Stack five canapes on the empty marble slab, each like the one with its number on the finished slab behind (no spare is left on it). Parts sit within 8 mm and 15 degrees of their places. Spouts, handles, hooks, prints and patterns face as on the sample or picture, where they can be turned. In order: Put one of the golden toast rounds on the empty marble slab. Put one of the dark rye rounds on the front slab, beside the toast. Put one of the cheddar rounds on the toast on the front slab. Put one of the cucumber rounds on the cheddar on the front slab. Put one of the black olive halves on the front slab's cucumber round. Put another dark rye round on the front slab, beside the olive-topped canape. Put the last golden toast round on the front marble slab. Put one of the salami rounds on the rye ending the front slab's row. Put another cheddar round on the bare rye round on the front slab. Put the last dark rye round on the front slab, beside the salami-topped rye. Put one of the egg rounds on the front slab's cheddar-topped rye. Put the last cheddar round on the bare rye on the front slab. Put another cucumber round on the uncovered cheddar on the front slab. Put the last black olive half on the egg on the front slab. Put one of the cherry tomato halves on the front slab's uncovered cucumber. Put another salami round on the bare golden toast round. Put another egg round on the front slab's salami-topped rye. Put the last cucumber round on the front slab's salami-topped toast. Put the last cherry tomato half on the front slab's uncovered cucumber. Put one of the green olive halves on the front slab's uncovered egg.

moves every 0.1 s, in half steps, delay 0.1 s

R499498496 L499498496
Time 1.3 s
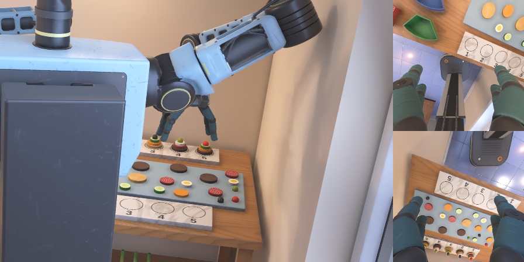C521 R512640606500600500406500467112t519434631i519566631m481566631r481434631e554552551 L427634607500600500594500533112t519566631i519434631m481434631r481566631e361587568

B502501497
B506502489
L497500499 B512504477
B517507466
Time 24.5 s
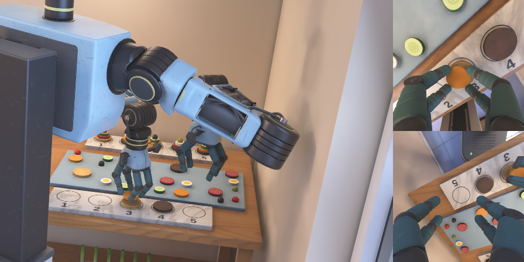C521 R523665610500600500411500546057t519463631i519537631m481537631r481464631e551613540 L481692619500600501574501432023t519519631i519480631m481480630r481520630e419618661

L499510496
L497504499
hold
hold
hold
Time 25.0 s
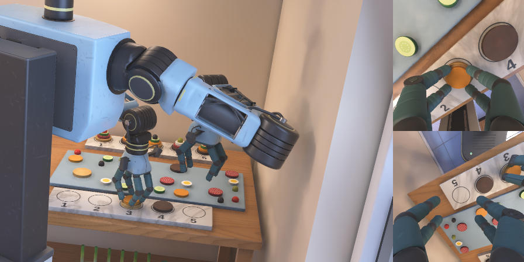C521 R523665610500600500411500546057t519463631i519537631m481537631r481464631e551613540 L481694618500600500574500432023t519519631i519480631m481480630r481520630e420619659

L497498499t500499500
L497496499i500501500m500501500r500499500
L497488499t500501500i500499500m500499500r500501500
L497480503t500503500i500497500m500497500r500503500
L495468517501500497500t500505500i500495500m500495500r500506500
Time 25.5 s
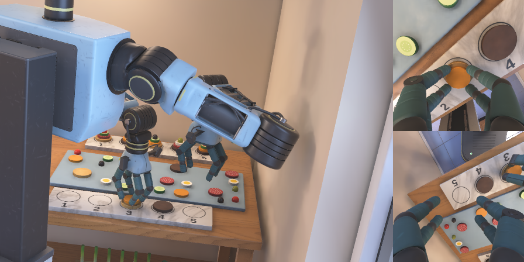C521 R523665610500600500411500546057t519463631i519537631m481537631r481464631e551613540 L481693618500600500574500432026t519521631i519479631m481479631r481521630e420619660

L493462534503500497500t500510500i500491500m500490500r500509500
L488468557506500494500t500508500m500492500
L486480575506500494500
L485494588507500495500r500503500
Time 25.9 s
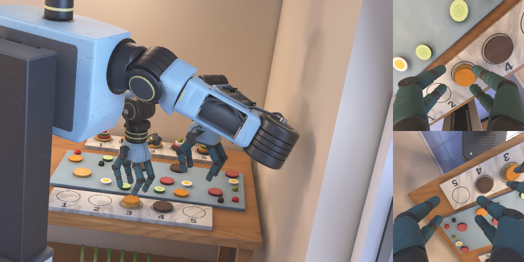C521 R523665610500600500411500546057t519463631i519537631m481537631r481464631e551613540 L480688624503600502574500432042t519530631i519471631m481471631r481528631e417616663

L485504590507500495500
L487520588i500499500
L487530577
L488526551
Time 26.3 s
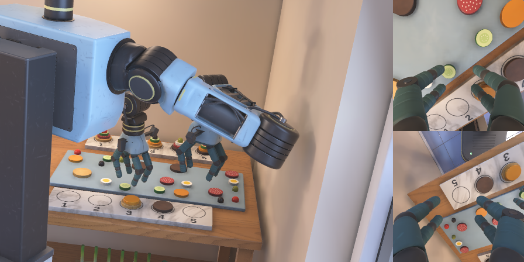C521 R523665610500600500411500546057t519463631i519537631m481537631r481464631e551613539 L478689640505600505573500432045t519530631i519470631m481470631r481530631e410613668

L492514526
hold
hold
hold
hold
